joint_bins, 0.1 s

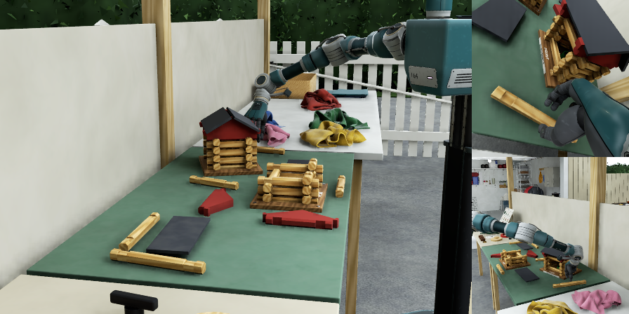R joints 50 82 -81 49 147 -65 -102, 396 -608 59, 0 -1 -100, 68 73 -1, 33, tips 15 23 124, 23 71 126, 6 71 125, -10 40 66, -21 39 59. Torso joints 740. Base. Camera 1197 1530 524, -30 -92 -23, -95 31 -1

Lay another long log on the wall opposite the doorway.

128 128 128 128 128 128 128 88 128 128 128 128 128 128 128 128 128 128 128 128 128 128 128 128 128 128 128
